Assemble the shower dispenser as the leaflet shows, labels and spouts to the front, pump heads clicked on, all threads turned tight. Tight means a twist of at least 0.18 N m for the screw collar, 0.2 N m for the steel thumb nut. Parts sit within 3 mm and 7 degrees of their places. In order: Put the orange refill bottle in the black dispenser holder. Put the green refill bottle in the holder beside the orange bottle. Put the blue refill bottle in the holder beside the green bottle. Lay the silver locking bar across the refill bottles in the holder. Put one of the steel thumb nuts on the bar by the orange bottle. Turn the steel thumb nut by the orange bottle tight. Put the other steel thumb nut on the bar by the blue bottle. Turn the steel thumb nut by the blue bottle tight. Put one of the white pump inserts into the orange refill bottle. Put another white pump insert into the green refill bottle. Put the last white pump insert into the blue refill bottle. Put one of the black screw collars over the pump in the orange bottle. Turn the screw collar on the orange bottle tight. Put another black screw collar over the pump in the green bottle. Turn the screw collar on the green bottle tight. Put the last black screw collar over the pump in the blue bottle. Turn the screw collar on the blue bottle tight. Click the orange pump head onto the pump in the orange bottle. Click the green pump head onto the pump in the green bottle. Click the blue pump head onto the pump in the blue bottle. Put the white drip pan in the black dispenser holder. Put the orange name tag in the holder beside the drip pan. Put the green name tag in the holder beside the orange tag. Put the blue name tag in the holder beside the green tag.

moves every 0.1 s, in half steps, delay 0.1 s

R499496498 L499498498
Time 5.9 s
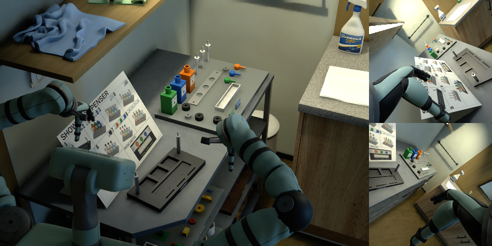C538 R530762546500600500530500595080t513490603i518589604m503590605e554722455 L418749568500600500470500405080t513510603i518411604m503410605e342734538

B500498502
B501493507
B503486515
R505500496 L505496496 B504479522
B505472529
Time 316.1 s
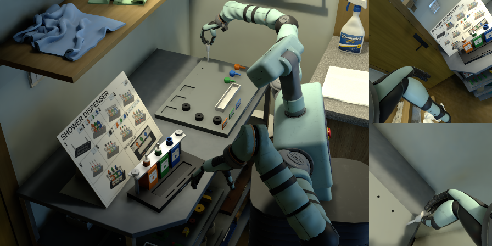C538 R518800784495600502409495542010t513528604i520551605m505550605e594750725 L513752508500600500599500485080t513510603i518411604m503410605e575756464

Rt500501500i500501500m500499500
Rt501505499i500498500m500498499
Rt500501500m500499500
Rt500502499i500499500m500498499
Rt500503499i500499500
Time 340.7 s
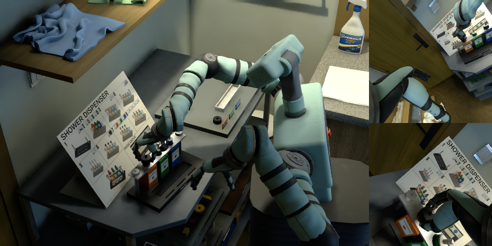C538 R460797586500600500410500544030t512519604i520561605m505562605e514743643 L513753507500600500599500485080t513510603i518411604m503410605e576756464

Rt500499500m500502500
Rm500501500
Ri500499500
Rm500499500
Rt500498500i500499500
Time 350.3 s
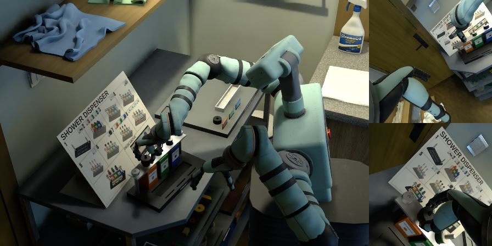C538 R460798587500600500413499550032t512518604i520562605m506563605e515742641 L513753507500600500599500485080t513510603i518411604m503410605e575756464

Ri500501500
Rt500499500
Rt500498500
Ri500501501
R501496502499476498500
R501496502499434498500i500501500
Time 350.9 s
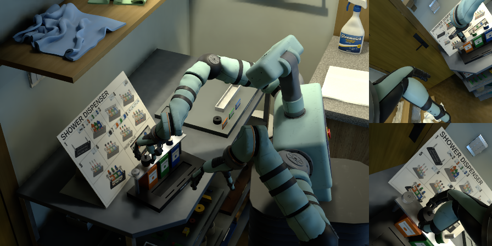C538 R460798586500600500410500543036t513515604i520564606m506564605e514742643 L513753507500600500599500485080t513510603i518411604m503410605e575756464

R503498503500406500500
R504498505500396500500m499500500
R503498503499394498500
R503498503499396498500
R501496502497396500500t500505500i500496500m500495500
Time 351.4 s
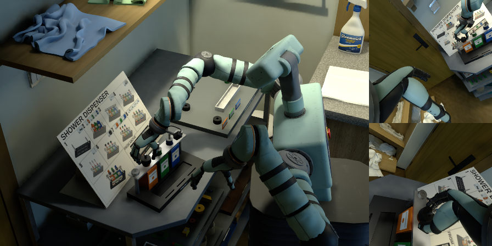C538 R460798587501600502412501452036t513515604i520564605m505564605e511756665 L513753507500600500599500485080t513510603i518411604m503410605e575756464

R501496502497396500500
R503498503497414500500t500501500i499500500m500499500
R503498500497448500500t500507499i499497500m500497499
R503498500500502500500t501515497i499493499m500493498
R503498500500560500500t501517496i500492499m500492497
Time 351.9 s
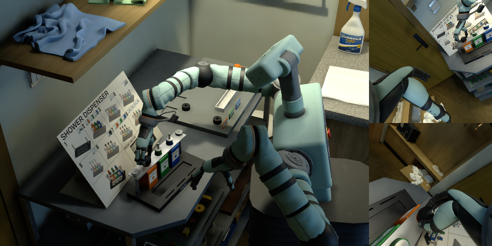C538 R460798586500600501451501413028t513520604i519560605m505560605e510766667 L512753507500600500599500485080t513510603i518411604m503410605e575756464

R504498502500594500500t501515496
R504496502498602501500t502515496i499493498m500492497
R501496502498604501500t502512498i499494499m500494499
R500498500501606502500t502509498i499495499m500495499
R503498500501606502500t501505499i500498499m500497499
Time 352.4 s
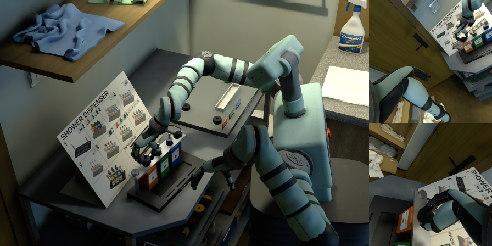C538 R460798586501600500401501488027t512520604i520559605m505559605e512749659 L513753507500600500599500485080t513510603i518411604m503410605e575756464

R503496500501604502500t500501500i500501500m500500499
R501496502501584502500t500500499m500501500
R501496502501550502500t500499500i500502500m500502500
R504496502503500500500t501499500i500502500m500502500
R505498503502442499500t501498500i500503500m500503500
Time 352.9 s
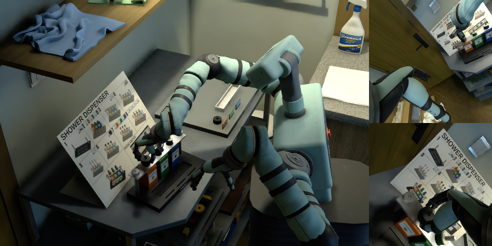C538 R460798586500600500410500543031t511518604i520562605m505562605e514742643 L513753507500600500599500485080t513510603i518411604m503410605e575756464

R504498505500406500500m500502500
R501496504500396500500e488550593
R501496502499396498500t501498500
R503498500499394498500
R503498500497394500500t501504500i500495500m500496500
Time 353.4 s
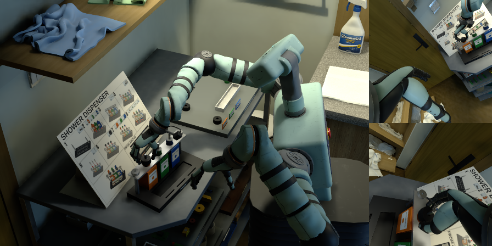C538 R460798586501600502412501452036t512515604i520564605m505564605e511756665 L513753507500600500599500485080t513510603i518411604m503410605e576756464

R501496502497394500500t501509499i499496500m500496499
R501498504497414500500t500501500i500499500m500499500
R503498503497450500500t500503500i500499500m500498500
R503498500498502501500t500511498i499494499m500494499
R501498502500558500500t501520495i499490498m500490497
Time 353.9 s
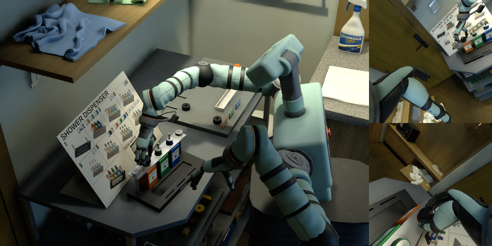C538 R460798586500600501451500413028t513519604i520560605m505560605e510766667 L513753507500600500599500485080t513510603i518411604m503410605e576756464

R501496502500592500500t501520494i499491498
R503496500500602500500t501518495m499490497
R503496500498604501500t501514497i499493499m499492498
R501496502500606503500t501511497i499495499m499493498
R501496502501606502500t501506499i500497500m500497500
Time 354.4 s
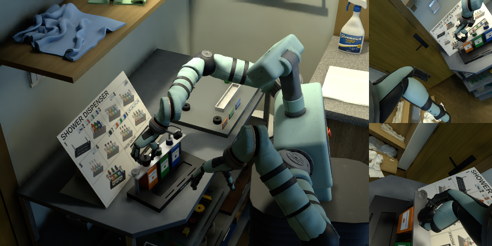C538 R460798586500600500401500488026t513520604i520558605m505560605e512749659 L513753507500600500599500485080t513510603i518411604m503410605e576756464

R503498503501604502500t500501500i500500499m501500500
R504496502501584502500t500499500i500501500m501501500
R504496502501550502500i500502500m500502500
R504496502500522500500t500499499i500502500m500502499
R503496503500508500500t500498500i500503500m500503500
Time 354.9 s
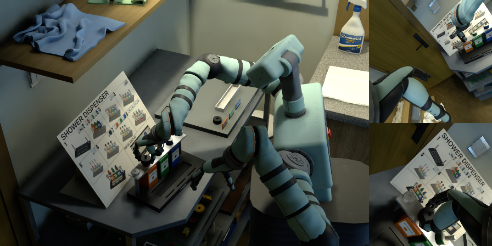C538 R460798586500600500413500549031t512518604i520561605m506562605e515742641 L513753507500600500599500485080t513510603i518411604m503410605e576756464

Rm500502500
Rm500501500
Rm500499500
Rt501499500
Ri500501500m499500500
R504498502500476500500
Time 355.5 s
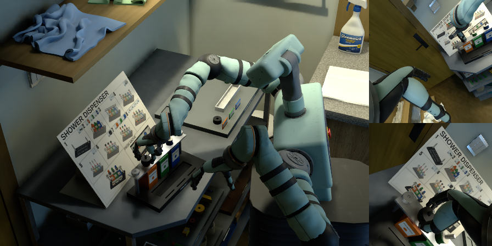C538 R460798586500600500413500550035t513516604i520563605m506563605e515742641 L513753507500600500599500485080t513510603i518411604m503410605e576756464

R504498502499434498500t500499500m500501500
R504498502499406498500e485534592
R503498503500396500500
R503496503500394500500
R503496503499394498500
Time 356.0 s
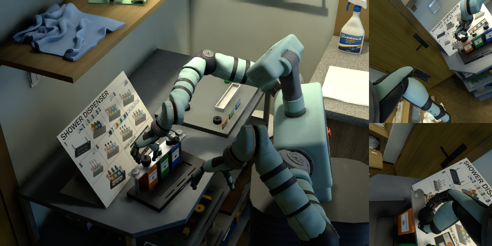C538 R460798586500600501405501470036t513515604i520564605m506564605e512751662 L513752508500600500599500485080t513510603i518411604m503410605e576756464

R501498502499396498500t500505500i500495500m500495500
R501498502497396500500
R501498502497414500500t500503500i499499500m500499500
R501498502497450500500t501512497i499495499m500495498
R504498502497502500500t501520495i499491498m499492497
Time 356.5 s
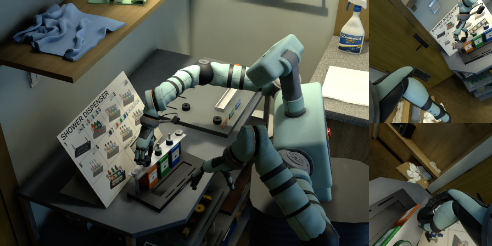C538 R460798586500600501455501411029t513519604i520560605m506561605e510766667 L513753507500600500599500485080t513510603i518411604m503410605e576756464

R504496502500558500500m499491497
R504496502500592500500i499491498
R503496500500604500500t502515496i499492498m500492498
R503496500500604500500t502512497i499493499m500493499
R501496502500606503500t502510498i499495499m500495499
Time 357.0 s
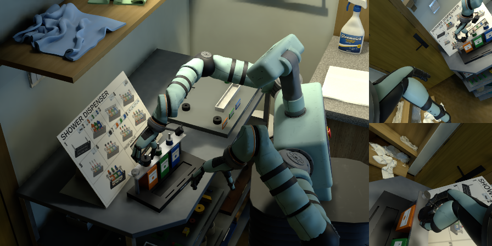C538 R460798587501600500405501469026t512521604i520559605m505560605e512751663 L513753507500600500599500485080t513510603i518411604m503410605e576756464

R503496500500606503500t501505499i499497499m500497499
R503496500501604502500t500501500i500500499m500500499
R503496500501584502500t500499500i500501500m500501500
R503496500501550502500t500499500i500502500m500502500
R503496503502500499500t500499500i500502500m500502500
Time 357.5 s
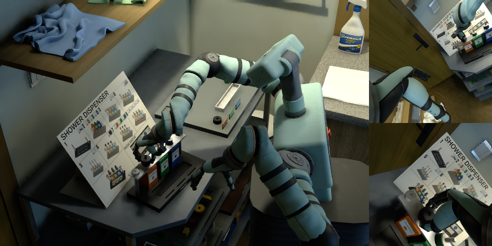C538 R460798586500600500410500544030t512519604i520561605m505561605e514742644 L513753507500600500599500485080t513510603i518411604m503410605e576756464

R503498503502442499500t500498500i500503500m500503500
R504498505500406500500i500502500m500502500
R504496505499396498500i500501500m499500500e487550594
R504496502499394498500t501498500m500499500
R503498500499394498500
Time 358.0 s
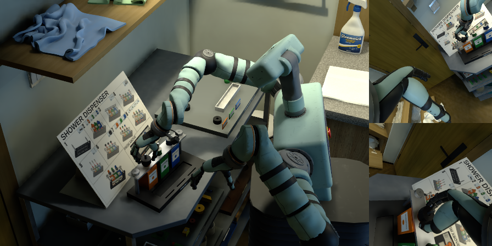C538 R460798587501600501405501470034t512516604i520563605m504564605e512751662 L513752508500600500599500485080t513510603i518411604m503410605e576756464

R503498500497396500500t501503500i500496500m501496500
R501496502497396500500
R500496503497414500500t500501500i500501500m501500500
R501498502497448500500t501508498i499498500m500497499
R503498500498500501500t501517496i499494499m500493498
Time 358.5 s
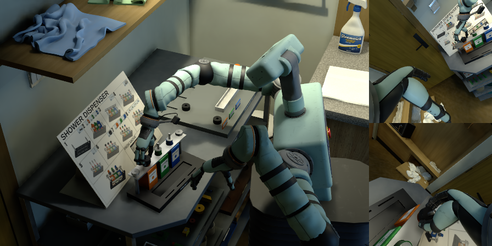C538 R460798587500600501456501410030t513518604i520561605m506561605e510766667 L513753507500600500599500485080t513510603i518411604m503410605e576756464

R503496500500560500500t501520494i499491498m499491497
R504496502500594500500m499491497
R501496502498602501500t502520494i499491498m499490497
R501498502498604501500t502517495i499492498
R501496502500606500500t501516496i499493499m500491498
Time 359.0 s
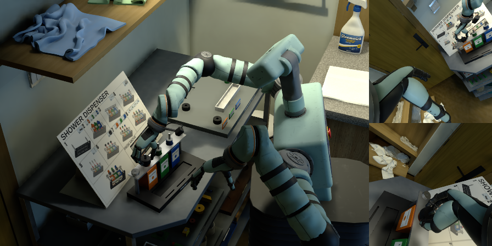C538 R460799586500600500405500469026t513521604i520559605m505560605e512751663 L513753507500600500599500485080t513510603i518411604m503410605e576756464

R501496502501606502500t500508499i499497500m500495499e512440410
R503498503501606502500t499500500i499500500m500499500
R503496503501584502500t500499500i500501500m500501500
R504496502501550502500t500499500i500502500m500502500
R504496502500522500500t500499500i500502500m500503500
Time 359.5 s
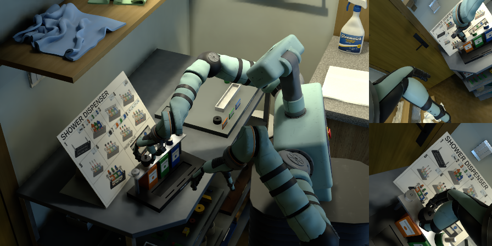C538 R460799586500600500412500547030t512519604i520561605m505562605e515741642 L513753507500600500599500485080t513510603i518411604m503410605e576756464

Ri500502500
Rm500501500
Ri500500499m500499500
Ri500499500
hold
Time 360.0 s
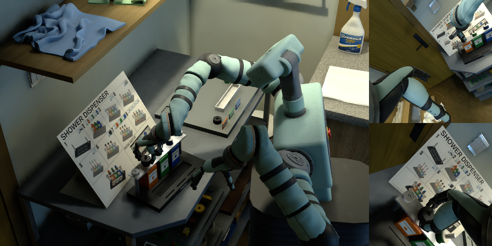C538 R460798586500600500413500550032t512518604i520562604m505563605e515741640 L513753507500600500599500485080t513510603i518411604m503410605e576756464

Rt500498500i500501501m500501500
R503498503500478500500t500497500
R501498502500436500500i500502500
R501498504500406500500
R501496504499396498500
R503496503499394498500
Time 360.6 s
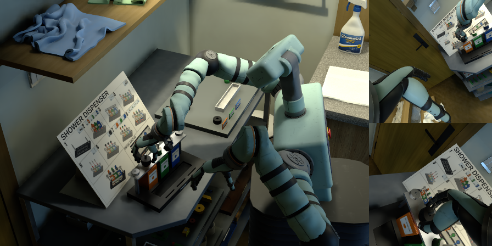C538 R460799586501600501400501500036t512515604i520564605m505564605e512748658 L513753507500600500599500485080t513510603i518411604m503410605e576756464

R504498502497394500500
R501498502497396500500t500504500i500495500m500495500
R501496502497396500500t501509499i500496500m500496499
R501496502497414500500t500502500i500499500m500499500
R501498502498450501500t500502500i500499500m500499500
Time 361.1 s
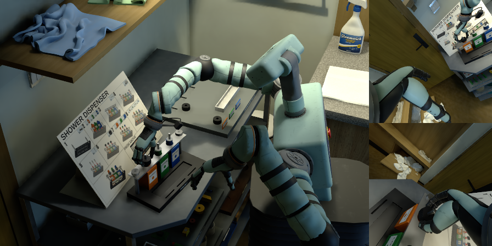C538 R460798587500600501444501417029t513519604i520561605m505561605e510764668 L513753507500600500599500485080t513510603i518411604m503410605e576756464

R503498500500502500500t500510498i499494499m500494499
R504498502500558500500t501519495i499490498m500491497
R504498502500592500500t502520494i499491498m500491497
R501496502498602501500t503518495
R501496502498604501500t502514496i499493498m500492498
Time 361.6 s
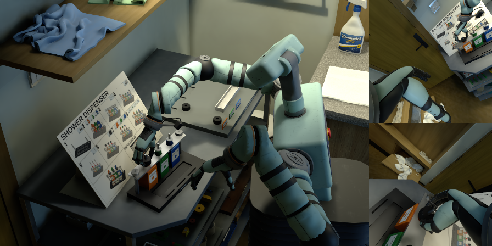C538 R460799587501600501419501442026t512521604i520559605m505559605e511755666 L513752507500600500599500485080t513510603i518411604m503410605e576756464

R501496502500604500500t502512498i499494499m500494499e508432428
R503496500501604502500t501506499i499497500m500497500
R503496500501604502500t500501500i500501500m500500499
R503496500501586502500t500500499m500501500
R503496500501550502500t500499500i500502500m500502500
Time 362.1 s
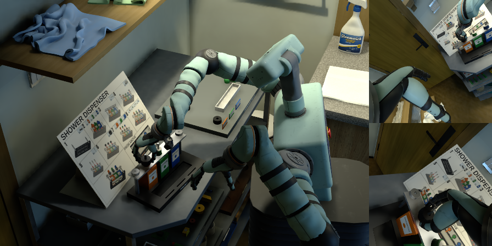C538 R460799587501600500404501527028t512519604i520560605m505560605e514742648 L513753507500600500599500485080t513510603i518411604m503410605e576756464

R503496503503498500500t501499500i500502500m500502500
R504498505502442499500t501498500i500503500m500502500
R504498505500408500500i500502500
R503496503500396500500
R503496500499396498500
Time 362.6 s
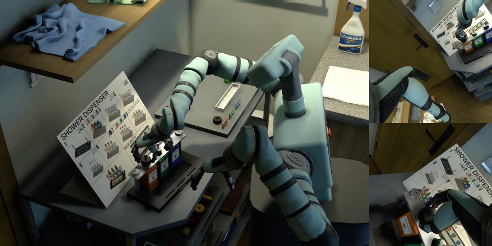C538 R460799587500600501400500499034t512517604i520563605m505563605e512747658 L513753507500600500599500485080t513510603i518411604m503410605e576756464

R503498500499396498500t500499500
R501498502499394498500t500500501i500498500m500498500
R501498502497396500500t501508499i499496499m500496499
R503498503497416500500t500502500i500498500m500498500
R503498503497450500500t501506499i500498500m500498500
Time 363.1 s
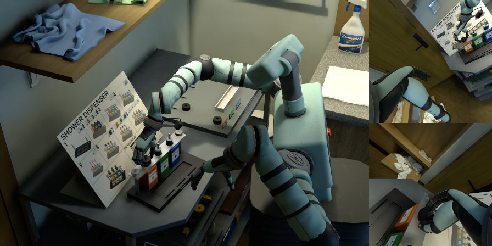C538 R460799586500600501444501417029t513519604i520561605m505561605e510764668 L513753507500600500599500485080t513510603i518411604m503410605e576756464

R503496500497500500500t500514497i499494499m500494498
R503498500500558500500t501522494i499489498m500490497
R503498500500592500500
R501496502498602501500t502519494m500490497
R501496502498604501500t502516496i499492499m500492498
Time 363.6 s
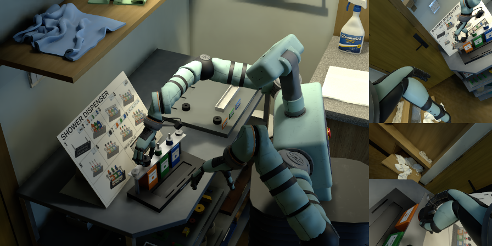C538 R460799587500600501419501442026t512521604i520559605m505560605e512754666 L513752507500600500599500485080t513510603i518411604m503410605e576756464

R501498502500604500500t502512497i499494499m500493498e507432424
R501498502501604502500t501506499i499497499m500496499
R501496502501606502500t500501500i500500499m499500500
R503496503501586502500t500499500i500501500m500501500
R504496502501550502500i500502500m500502500
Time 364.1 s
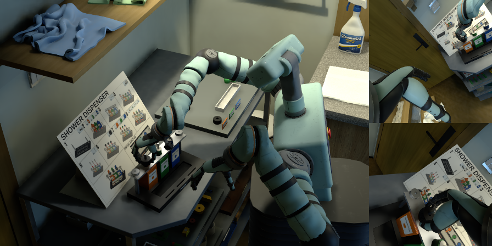C538 R460799586500600500404500527028t512519604i520559605m506560605e514742648 L513753507500600500599500485080t513510603i518411604m503410605e576756464

R504496502500522500500t500499500i500502500m500502500
Rt500498500i500503500m500503500
Rm500502500
Rm500500499
Rm500499500
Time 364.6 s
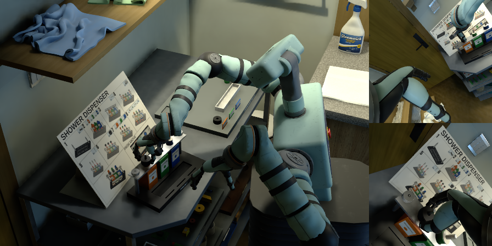C538 R460799587500600500413500549034t511517604i521563605m506564605e516740640 L513753507500600500599500485080t513510603i518411604m503410605e576756464

Rt501499500
hold
R503498503500478500500t501498500
R503498500500436500500i499501500m500501500
R503496503500406500500
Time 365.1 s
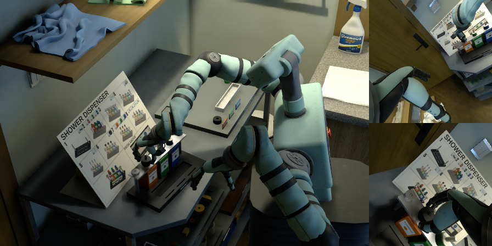C538 R460799586500600501404500528036t512515604i520563605m505563605e514741647 L513753507500600500599500485080t513510603i518411604m503410605e576756464

R503496503499396498500
R503498503499394498500
R501498502500396500500
R501496502498396501500t500505500i500496500m500495500
R501496502497396500500
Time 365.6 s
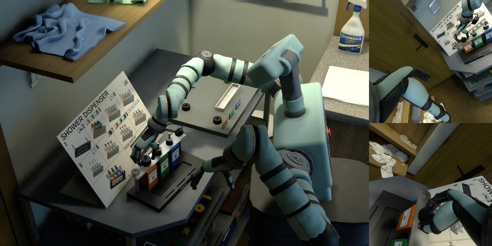C538 R460799586500600502424501435035t513516604i520563605m505563605e511757667 L513753507500600500599500485080t513510603i518411604m503410605e576756464

R503498503497416500500i500496500
R503498503497450500500t501507499i500497500m500497499
R501498502499500498500t501517496i499493499m500494498
R503498500500558500500t501521494i499490498m500491497
R506498501500592500500t501517495i499492498m500493498
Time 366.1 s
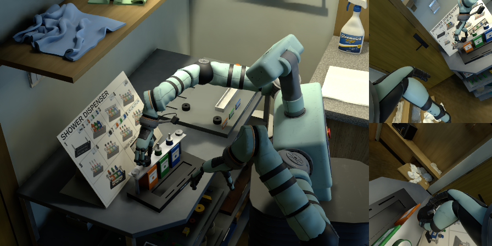C538 R460799587500600501446501416027t513520604i520560605m505559605e510764668 L513753507500600500599500485080t513510603i518411604m503410605e576756464

R503496500498602501500t502514496
R501496502500604500500t502512497i499494498
R501498502500604500500t502510498i499495499m500495499
R503496500501604502500t501505499i500497500m500497500e512438407
R503496500501604502500t500501500i500500501m500500501
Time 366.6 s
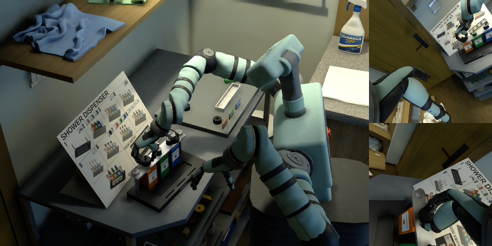C538 R460799587501600500400501507027t512520604i520560605m506560605e513743654 L513753507500600500599500485080t513510603i518411604m503410605e576756464

R501496502501586502500t500499500i500501500m500501500
R503496500501550502500t500499500i500502500m500502500
R504496502503498500500t501499499i500502499m500502499
R503498503502442499500t501498500i500503500m500503500
R503498503500408500500i500501500m500502500
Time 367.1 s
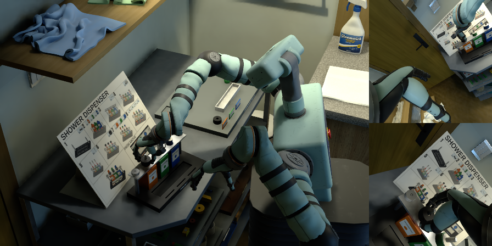C538 R460799586500600501404500527032t512517604i520562605m506563605e514741647 L513753507500600500599500485080t513510603i518411604m503410605e575756464

R503496503500398500500i500501500m500501500
R504496502500396500500t500499500
R503498500499396498500t501499500
R501498502499396498500t501501500i500498500m500498500
R501498504499396498500t501509499i499496500m500496499
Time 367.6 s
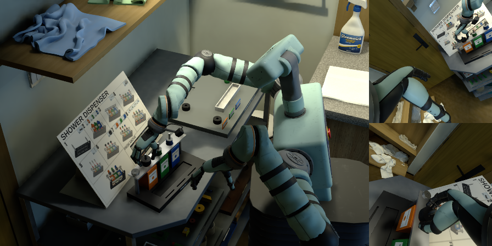C538 R460799586500600502423501436035t512516604i520563605m506563605e511757667 L513753507500600500599500485080t513510603i518411604m503410605e576756464

R503498503497414500500t500501500i500499500m500498500
R501496502496448501500t500504500i500498500m500498500
R501496502497500500500t500512498i499494499m499494499
R503498500500558500500t502522494i499489498m499490497
R503498500500592500500
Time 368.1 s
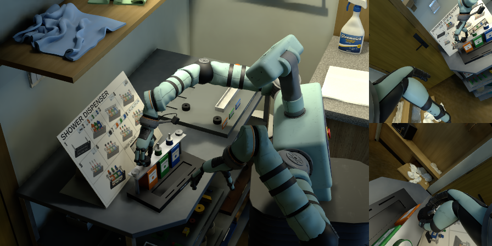C538 R460799587500600501439501421027t513520604i520559605m505560605e511761668 L513753507500600500599500485080t513510603i518411604m503410605e576756464

R503498500500602500500t502519494m500490497
R503498500500604500500t502515496i499493499m500492498
R501498502498604501500t501512497i499494499m500493498
R501496502501604502500t502506499i499497499m500496499e512440407
R503496503501604502500t503500500i500501500m499499500
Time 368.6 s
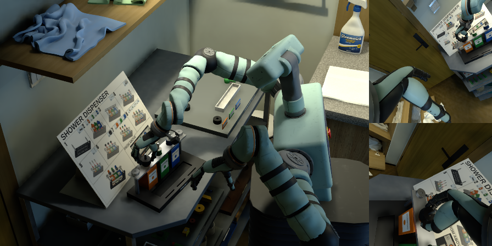C538 R460799586501600500400501506026t508520604i520558605m506560605e513743653 L513753507500600500599500485080t513510603i518411604m503410605e575756464

R503496503501586502500t504499500i500502500m499500500
R503496500501552502500t504499500i500502500m500502500
R503496500500524500500t503499500i500502500m500503500
Rt502498500i500503500m500503500
Ri500502500
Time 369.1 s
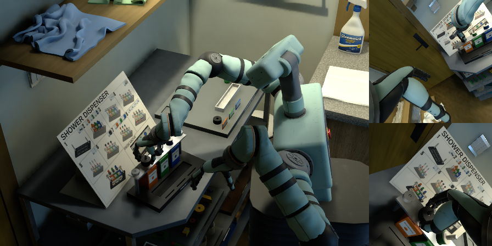C538 R460799587500600500413500549032t512517604i521562605m505563605e516739640 L513753507500600500599500485080t513510603i518411604m503410605e575756464

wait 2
Rt500499500
hold
R504498502500482500500t500499500i499501500
R504498502500448500500
R503496503500426500500t500499500
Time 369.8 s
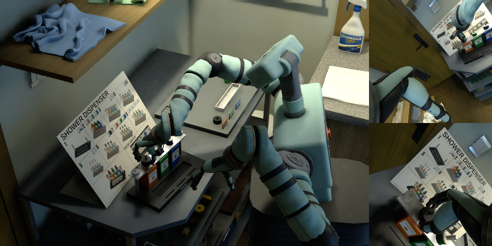C538 R460799586500600500408500539035t513516604i520564605m505564605e515740646 L513753507500600500599500485080t513510603i518411604m503410605e575756464

R503496503500420500500
R503496503500418500500
R503498503499418498500
R501498502497436500500
R501496502498470501500
